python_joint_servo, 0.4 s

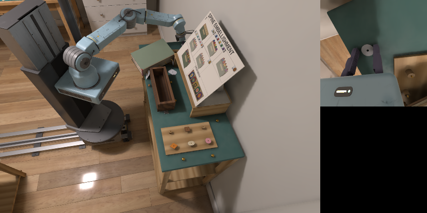R joints -73 80 -73 58 -86 -72 14, 567 535 814, 32 13 -94, 40 -92 0, 35. Torso joints 458. Base. Camera 708 -609 1670, -14 54 -83, 95 30 4
arm.servo_j([-1.276, 1.389, -1.268, 1.007, -1.508, -1.260, 0.251])
arm.gripper.move(0.035)
torso.move(0.458)
base.move(0.000, 0.000, 0.000)

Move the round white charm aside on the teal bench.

arm.servo_j([-1.285, 1.340, -1.267, 1.045, -1.507, -1.273, 0.241])
